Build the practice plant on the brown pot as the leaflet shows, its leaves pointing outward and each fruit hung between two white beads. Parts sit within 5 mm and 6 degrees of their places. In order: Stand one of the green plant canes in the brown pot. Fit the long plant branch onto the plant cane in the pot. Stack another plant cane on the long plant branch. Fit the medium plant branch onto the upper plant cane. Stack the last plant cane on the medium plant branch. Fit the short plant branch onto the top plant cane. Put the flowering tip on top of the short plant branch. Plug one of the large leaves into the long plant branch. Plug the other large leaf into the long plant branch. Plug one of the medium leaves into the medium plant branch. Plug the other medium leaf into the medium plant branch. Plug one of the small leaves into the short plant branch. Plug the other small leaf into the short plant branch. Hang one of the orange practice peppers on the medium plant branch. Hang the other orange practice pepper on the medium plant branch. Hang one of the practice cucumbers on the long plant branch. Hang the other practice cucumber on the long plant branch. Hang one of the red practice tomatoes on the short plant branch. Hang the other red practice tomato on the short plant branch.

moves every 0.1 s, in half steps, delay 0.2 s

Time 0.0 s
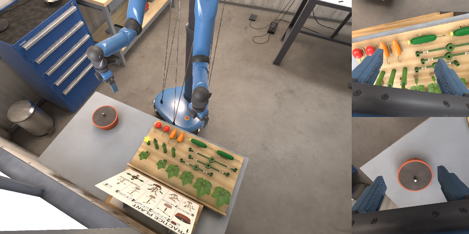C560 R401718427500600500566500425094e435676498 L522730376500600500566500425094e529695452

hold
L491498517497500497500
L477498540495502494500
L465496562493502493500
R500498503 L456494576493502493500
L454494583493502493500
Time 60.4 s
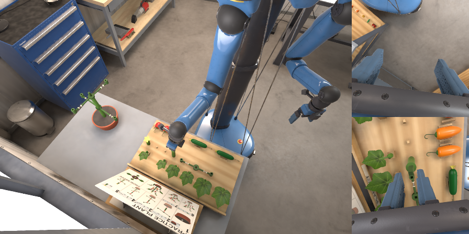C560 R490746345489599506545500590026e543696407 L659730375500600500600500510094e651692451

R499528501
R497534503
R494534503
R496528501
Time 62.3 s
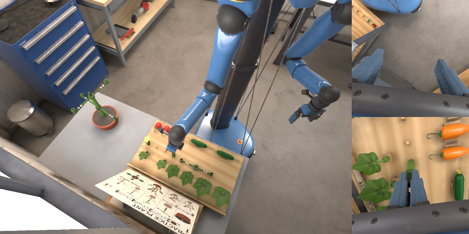C560 R490756345489599506545500590009e543696407 L659730375500600500600500510094e651692451

R497454503
R476436512496500504500
R451424521491500508500
R431428529490502510500
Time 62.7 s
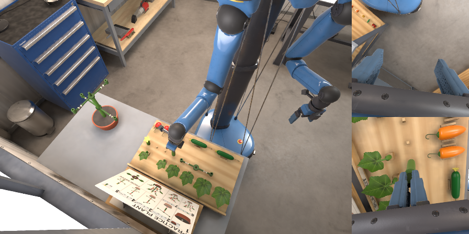C560 R489748346489599505544501590009e543696407 L659730375500600500600500510094e651692451

R418436535491502508500
R411444536494504508500
R408448536494504508500
R408448536494504508500
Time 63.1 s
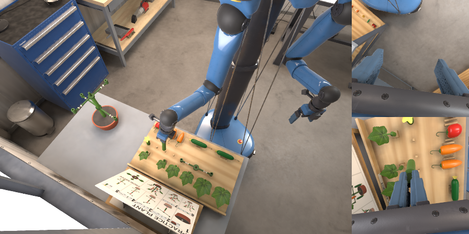C560 R473732353483598497545510589009e539696406 L659730375500600500600500510094e651692452

R408448536494504505500
R409448538496506504500
R411448539497506506500
R411448539497504506500
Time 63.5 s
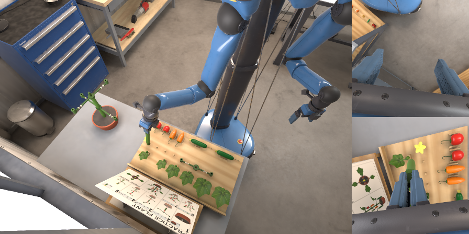C560 R453721361478597493547516586009e527694402 L659730375500600500600500510094e651692451

R412448538497504503500
R412446538497504503500
R412444541498504504500
R415444541499504501500
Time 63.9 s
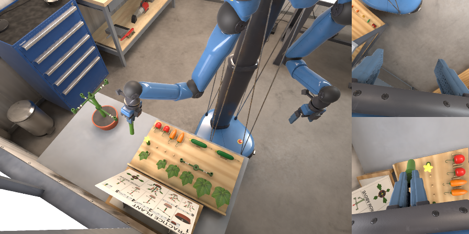C560 R433709369475597492550520584009e512689400 L659730375500600500600500510094e651692452

R416442542500504500500
R416442545500504500500
R419442548500504500500
R422442548501504499500
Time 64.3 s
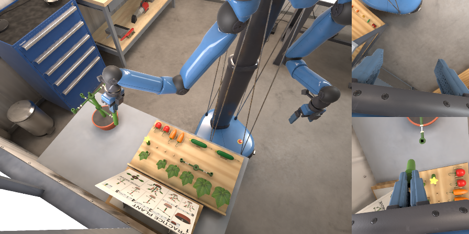C560 R414697379475596492552521583009e494679400 L659730375500600500600500510094e651692451

R423442550504504496500
R424444554506504495500
R426446558507504493500
R428448564512502492500
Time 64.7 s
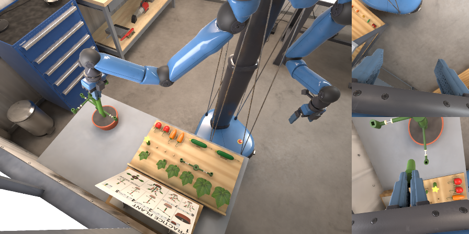C560 R396685390478597494555518582009e477664403 L659730375500600500600500510094e651692451

R434454564513500488500
R450470555515500486500
R467484544513500488500
R484500523509500495500
